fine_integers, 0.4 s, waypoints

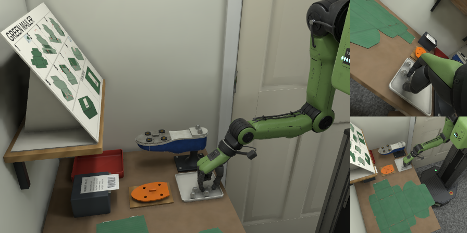R 419 -171 801, 3 0 -100, 100 -4 3, 11, tips 15 28 124, 15 66 126, 7 43 67, -10 41 61. Base. Camera 775 568 1494, -27 -84 -46, -95 31 0
41876,-17065,80053,22454,21654,267,1146,1504,2832,12444,1489,6617,12573,695,4338,6709,-994,4056,6098,0,0,0

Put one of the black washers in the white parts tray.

41888,-17072,81358,22449,21678,288,1159,1516,2807,12448,1477,6599,12567,572,4321,7342,-1046,4031,6467,-11,0,-3
